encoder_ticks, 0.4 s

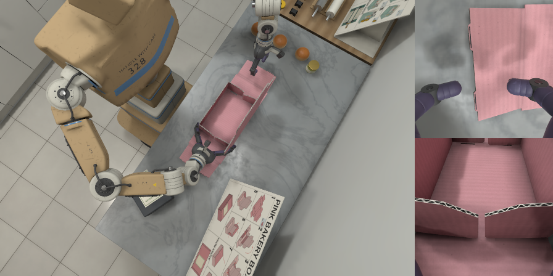R joints 72 38 -83 82 -43 29 137, 449 -82 16, 0 85 -53, 100 0 -1, 126, tips 0 -86 138, 0 82 140. L joints 114 40 -118 105 -60 8 -116, 442 256 36, 17 -15 -97, -3 -99 15, 48, tips 0 33 130, 0 -32 130. Torso joints 454. Base. Camera 533 -279 1068, -10 16 -98, 84 55 0
2870,2479,1107,2977,1563,2375,3611,126,0,-86,138,0,82,140,3345,2502,707,3238,1361,2140,726,48,0,33,130,0,-32,130,454,0,0,2048

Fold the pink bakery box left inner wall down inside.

2867,2481,1108,2982,1568,2368,3610,126,0,-69,145,0,58,148,3287,2465,707,3229,1393,2087,748,47,0,32,130,0,-32,130,453,0,0,2048
